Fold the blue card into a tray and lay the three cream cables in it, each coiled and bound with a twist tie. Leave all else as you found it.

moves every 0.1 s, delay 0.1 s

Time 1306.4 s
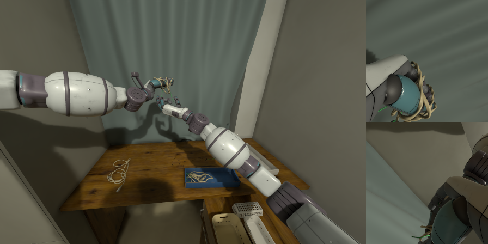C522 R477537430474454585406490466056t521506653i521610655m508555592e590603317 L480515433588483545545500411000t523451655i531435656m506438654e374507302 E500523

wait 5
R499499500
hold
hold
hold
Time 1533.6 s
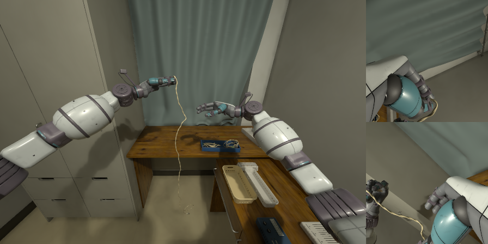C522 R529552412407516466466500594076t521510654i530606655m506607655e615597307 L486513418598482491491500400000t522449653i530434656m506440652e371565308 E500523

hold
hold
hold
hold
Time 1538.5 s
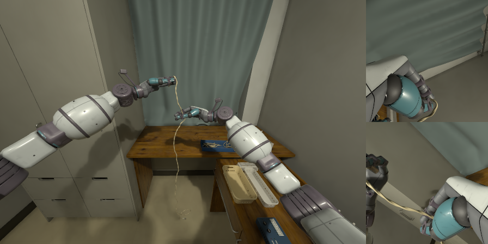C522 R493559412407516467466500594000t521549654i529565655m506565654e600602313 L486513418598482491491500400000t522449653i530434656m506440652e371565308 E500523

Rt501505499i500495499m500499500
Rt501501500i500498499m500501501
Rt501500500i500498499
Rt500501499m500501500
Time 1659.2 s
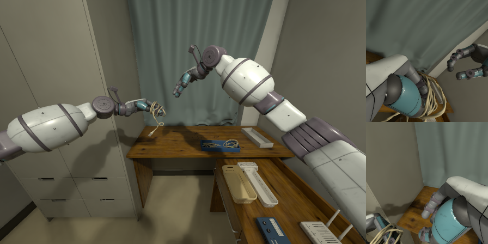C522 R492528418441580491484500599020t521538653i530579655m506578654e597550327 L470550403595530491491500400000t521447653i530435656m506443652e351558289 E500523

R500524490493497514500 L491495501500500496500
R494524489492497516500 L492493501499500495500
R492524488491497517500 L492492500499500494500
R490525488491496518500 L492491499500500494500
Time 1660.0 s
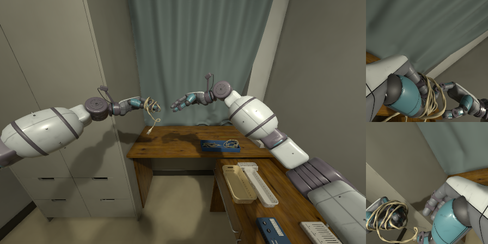C522 R490547407414543471473511596036t522530653i530586654m506586654e604582320 L463543403598515491491500400000t521447653i530435656m506444652e350564287 E500523

R489526488492497518500 L492492500500500494500t504476490i499522491m501503498
R488526487492497518500 L492493500499501495500t504473488i498523490m501504498
R487526486491497518500 L491492500499501494500t504472487i498524489
R487525487491496518500 L491491500500500494500
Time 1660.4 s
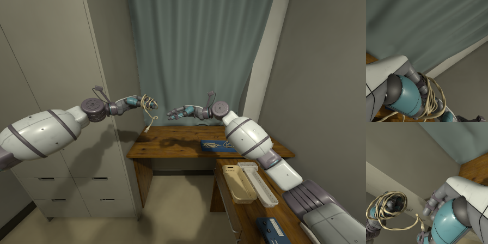C522 R484557402408516463465514593036t522530653i530586654m506586654e601600313 L460540403599507491491500400000t521447653i530435656m506444652e350567286 E500523

R488525488492496517500 L492494501500500495500
R492515492495498511500 L495495500500500496500
R497506497 Lt504473488
hold
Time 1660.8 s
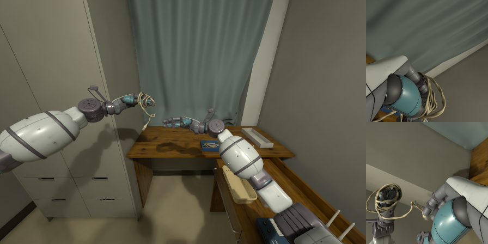C522 R480565397409492459458515590036t522530653i530586654m506586654e594617306 L457537403600500491491500400000t521446652i530435656m506444652e350570285 E500523

hold
hold
hold
hold
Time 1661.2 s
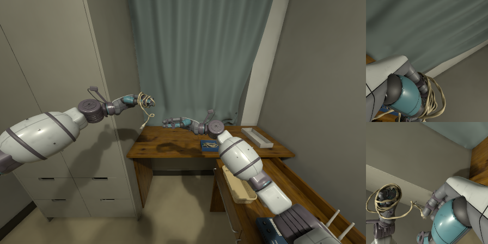C522 R480565397409491459458515590036t522530653i530586654m506586654e593617306 L457537403600500491491500400000t521446652i530435656m506444652e350571285 E500523

L500500501
hold
hold
hold
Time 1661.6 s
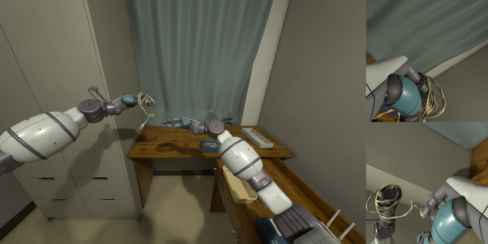C522 R480565397409491459458515590036t522530653i530586654m506586654e594617306 L457537404600500491491500400000t521446652i530435656m506444652e350571285 E500523

hold
hold
hold
hold
hold
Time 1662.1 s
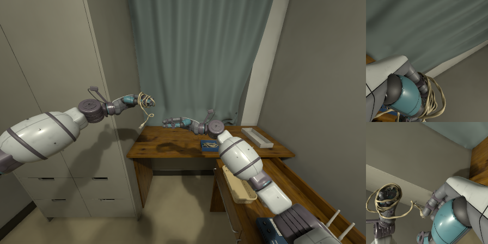C522 R480565397409491459458515590036t522530653i530586654m506586654e594617306 L457537404600500491491500400000t521446652i530435656m506444652e350571285 E500523

hold
hold
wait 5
R492505505503505504500
R484510509505511507500
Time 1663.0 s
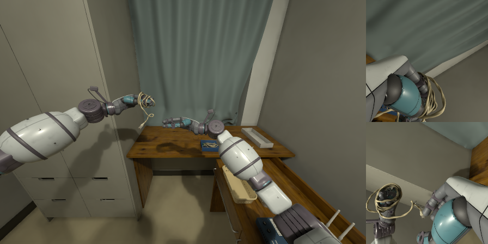C522 R480565397409491460459515590036t522530653i530586654m506586654e594617306 L457537404600500491491500400000t521446652i530435656m506444652e350571285 E500523

R479513511506514508500
R480510511506515508500
R481509510505514508500
R481508509504512507500e479518491
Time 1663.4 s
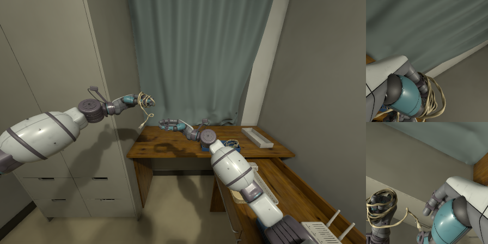C522 R472569402405485474473504596036t522530653i530586654m506586654e586626302 L457537404600500491491500400000t521446652i530435656m506444652e350571285 E500523

R481505507504510506500e480513495
R481503506503508505500e482510497
R481501503502505503500
R482497501501503502500
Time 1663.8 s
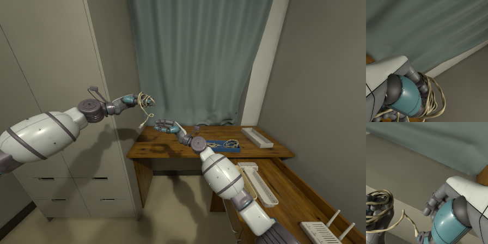C522 R464571406403477488489496599036t522530653i530586654m506586654e578632299 L457537403600500491491500400000t521446652i530435656m506444652e350571285 E500523

R483494500
R484495499
R484494499
R483494499
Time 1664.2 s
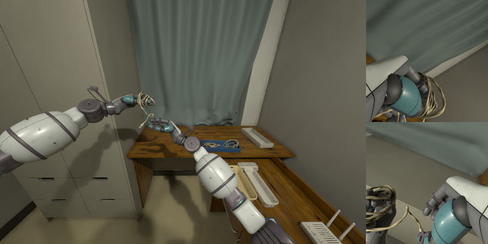C522 R456569406403476489490495599036t522530653i530586654m506586654e573632301 L457536403600500491491500400000t521446652i530435656m506444652e350571285 E500523

R483494499
R484494499
R490497499
hold
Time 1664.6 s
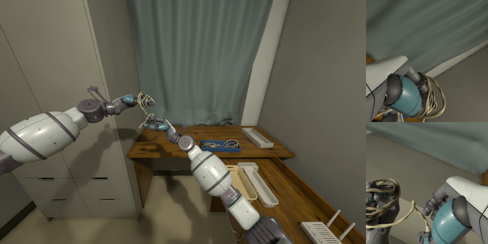C522 R450566405403476489490495599036t522530653i530586654m506586654e570630304 L457537403600500491491500400000t521446652i530435656m506444652e350571285 E500523

hold
hold
hold
hold
R498499500
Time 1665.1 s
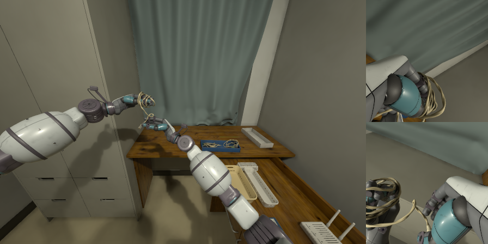C522 R449566405403476490490495599036t522530653i530586654m506586654e569629304 L457536403600500491491500400000t521446652i530435656m506444652e350571285 E500523

R497499500t500501500i500499500m500498500
Rt500505500i500496500m500495500
hold
Ri500496500m500495500
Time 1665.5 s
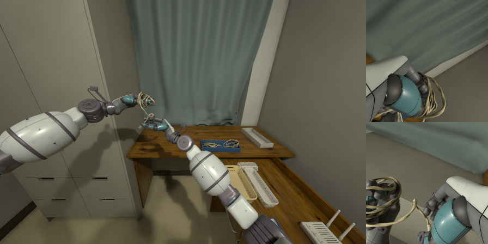C522 R449566405403476489490495599034t522531653i530585654m506585654e569629304 L457536403600500491491500400000t521446652i530435656m506444652e350571285 E500523

Rt500503500i500496500m500495500
Rt500503500i500496500m500495500
Rt500503500i500496500m500495500
Rt499504500i500496500m500495500
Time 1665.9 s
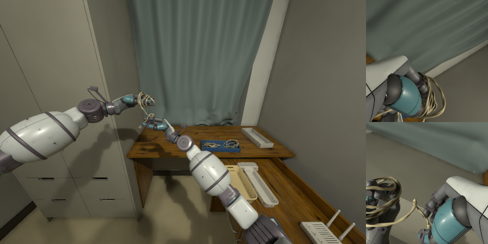C522 R449566405403476490490495599024t522535653i530580654m506579655e569629304 L457536403600500491491500400000t521446652i530435656m506444652e350571285 E500523

Rt499504500i500496500m500495500
Rt500504500i500496500m500495500
Rt500504500i500495500m500495500
Rt500504500i500495500m500495500
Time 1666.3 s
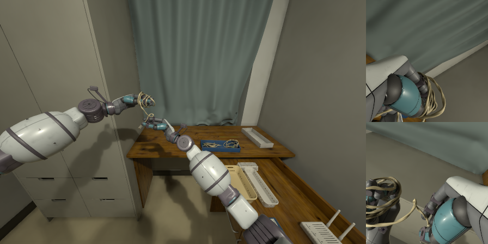C522 R449566405403476490490495599013t521540653i530575654m506572655e569629304 L457536403600500491491500400000t521446652i530435656m506444652e350571285 E500523

Rt500504500i500495500m500495500
Rt500504500i500495500m500495500
Rt500504500i500495500m500494500
Rt500504500i500495500m500494500
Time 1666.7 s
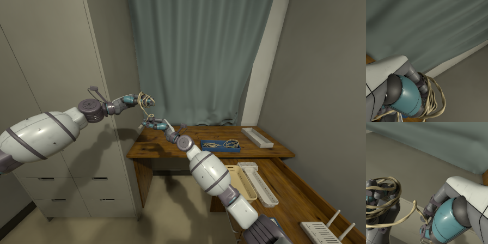C522 R449566405403476490490495599003t522545653i530569655m506566655e569629304 L457536403600500491491500400000t521446652i530435656m506444652e350571285 E500523

Rt500505500i500494500m500499500
Rt500501499i500494499
Rt501509498i500494498m500495498
Rt501515495i499491496m501492497
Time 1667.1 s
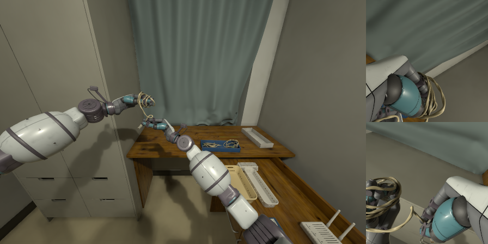C522 R449566405403476490490495599000t521545654i530564655m506564656e569629304 L457536403600500491491500400000t521446652i530435656m506444652e350571285 E500523

Rt500510497i500496498m501494498
Rm501496498
Rt500508498
hold
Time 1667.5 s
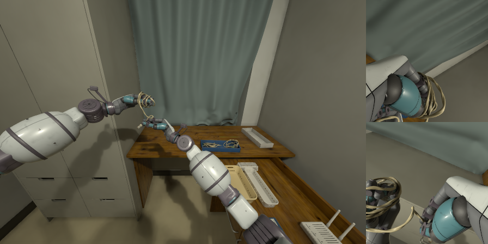C522 R449566405403476490490495599000t522546654i530564655m506562655e569629304 L457536403600500491491500400000t521446652i530435656m506444652e350571285 E500523

hold
hold
hold
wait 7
R502501498500505500500 L500500500500496497500
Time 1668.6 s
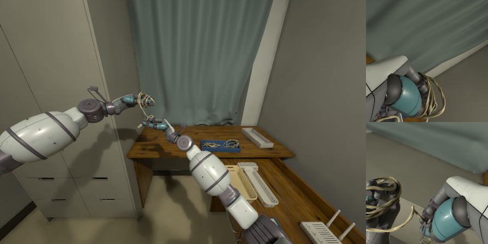C522 R449566405403476490490495599000t522546654i530564655m506562655e569629304 L457536403600500491491500400000t521446652i530435656m506444652e350571285 E500523

R503502496500509500500 L499499501500493493500
R504503494500511500500 L499499501500491491500e498514492
R503502495500512500500 L500499501500491490500
R503503496500512500500 L499499502501491490500
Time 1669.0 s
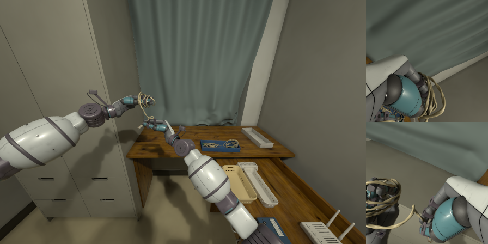C522 R450567405403476499501495600000t522546654i530564655m506562655e566634300 L456536404600492499499501400000t521446652i530435656m506444652e349574283 E500523

R504503497500512500500 L499500503501491490500
R505503497500513501500 L500499502501491491500
R505503496500513501500e457520470 L501499501501490491500
R503504496500513500500e464515473 L501499501501490491500
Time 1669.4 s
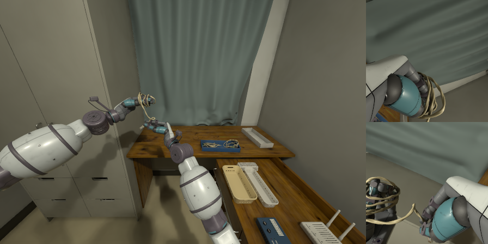C522 R452568404405476519520496598000t522546654i530564655m506562655e547647287 L456535406596477513514501401000t521446652i530435656m506444652e349578280 E500523

R503503496501513500500e465512475 L500499501501490492500
R503504496500513500500e462510473 L500500502502490492500
R503504496500513500500e462508472 L500500501502490492500
R503503496500513500500e461505473 L501500501502490493500
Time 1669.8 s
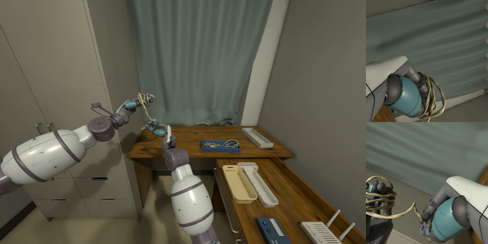C522 R454570403410477536538495592000t522546654i530564655m506562655e533652276 L456534407590466527529501404000t521446652i530435656m506444652e349579280 E500523

R503503496500513501500e460503473 L501499500502490494500
R503504496500513501500e459502473 L501501501502490494500
R502504496500514500500e459499473 L501500501502490495500
R502503496500514500500e458496473 L501500501502490496500
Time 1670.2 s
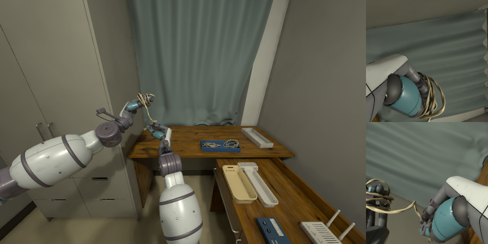C522 R456571402418476552554495584000t522546654i530564655m506562655e518654265 L456534408582457538542501409000t521446652i530435656m506444652e350581281 E500523

R502502496500513500500e458493474 L501498500502490496500
R502504496500513500500e468494478 L502500500501490497500
R502504496500513500500e483497486 L501500500501490498500
R502503497500513500500e493499493 L502499500501490499500
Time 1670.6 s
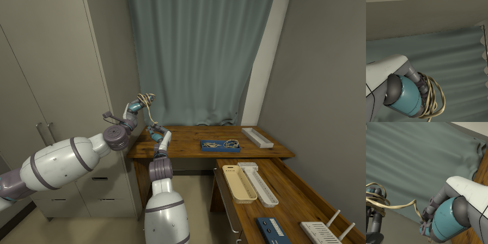C522 R458573401429476566569495572000t522546654i530564655m506562655e503652255 L456533408573452548555500417000t521446652i530435656m506444652e353583284 E500523

R502504497500513500500e496500496 L503501500500490499500
R502503497500514500500e496499498 L502500500499490500500
R502503497500513500500e496498499 L501500500499490500500e510508508
R502503497500513500500e497498501 L502499500499490501500
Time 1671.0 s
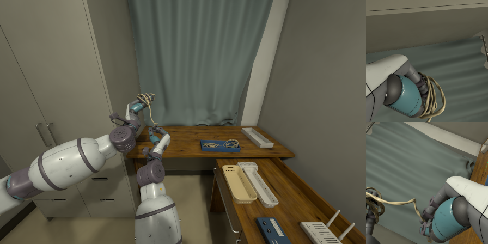C522 R459574400441476577580495560000t522546654i530564655m506562655e501652253 L456533408567452557565500424000t521446652i530435656m506444652e355584287 E500523

R502504497500513500500e501499505 L503501500498490501500
R502503498500513500500e503499508 L502499500498490502500
R500500500500500500500e500500500 L500500500500500500500
R499498501
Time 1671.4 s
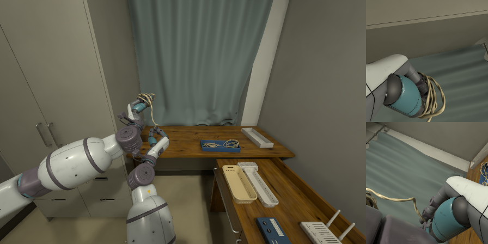C522 R461576399457476587590495543000t522546654i530564655m506562655e501651254 L456533409558455568576500435000t521446652i530435656m506444652e359585291 E500523

hold
hold
hold
L501500501
